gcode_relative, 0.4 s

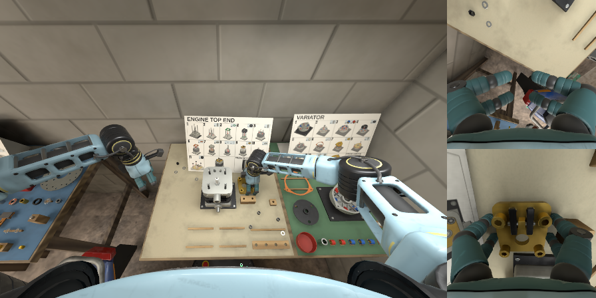R 458 -130 817, 0 1 -100, -100 -8 0, 83, tips 19 -49 131, 19 50 131, -19 50 131, -19 -49 131. L 397 286 1004, 0 0 -100, -87 -50 0, 24, tips 19 20 109, 19 -20 109, -19 -20 109, -19 19 109. Base. Head 0 52. Camera 130 1 1526, 62 0 -79, 0 -100 0

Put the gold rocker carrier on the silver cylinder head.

T1 G91 G1 X0.0 Y0.7 Z-2.5 A0.0 B0.0 C0.0 S89.0
T1 M100 (thumb) 0.0 -2.8 -0.2
T1 M100 (index) 0.0 2.4 -0.1
T1 M100 (middle) 0.0 0.9 -0.1
T1 M100 (ring) 0.0 -2.7 0.0
T2 G91 G1 X0.0 Y0.0 Z0.0 A0.0 B0.0 C0.0 S24.5
